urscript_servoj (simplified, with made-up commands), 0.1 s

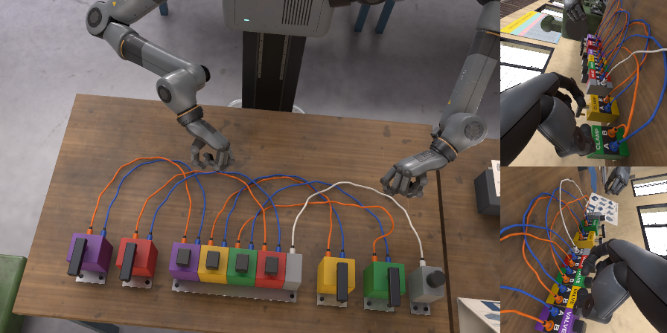R joints 7 57 -28 140 35 -50 -33, 509 -128 169, 69 -7 -72, 15 99 4, 10, tips 17 28 108, 26 65 109, 6 44 75, -13 41 66. L joints -17 98 -17 110 11 27 17, 527 346 164, 69 -9 -72, -17 95 -28, 16, tips 17 -24 108, 26 -69 109, 6 -44 75, -13 -40 66. Torso joints 709. Base. Camera 986 -6 1234, -43 -2 -90, -10 100 2
right: servoj([0.1249, 0.9895, -0.4890, 2.4353, 0.6065, -0.8690, -0.5745])
right: rq_move(229)
right: set_thumb([0.017, 0.028, 0.108])
right: set_index([0.026, 0.065, 0.109])
right: set_middle([0.006, 0.044, 0.075])
right: set_ring([-0.013, 0.041, 0.066])
left: servoj([-0.2956, 1.7126, -0.2984, 1.9269, 0.1939, 0.4645, 0.3035])
left: rq_move(213)
left: set_thumb([0.017, -0.024, 0.108])
left: set_index([0.026, -0.069, 0.109])
left: set_middle([0.006, -0.044, 0.075])
left: set_ring([-0.013, -0.040, 0.066])
set_torso([0.709])
set_base([0.000, 0.000, 0.0000])

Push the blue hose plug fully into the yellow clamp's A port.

right: servoj([0.1238, 0.9879, -0.4916, 2.4352, 0.6008, -0.8690, -0.5738])
right: set_index([0.025, 0.065, 0.109])
right: set_middle([0.006, 0.044, 0.074])
right: set_ring([-0.013, 0.040, 0.066])
left: servoj([-0.6171, 1.7201, 0.0170, 1.9235, 0.1461, 0.4961, 0.3234])
left: set_ring([-0.013, -0.041, 0.066])
set_torso([0.710])
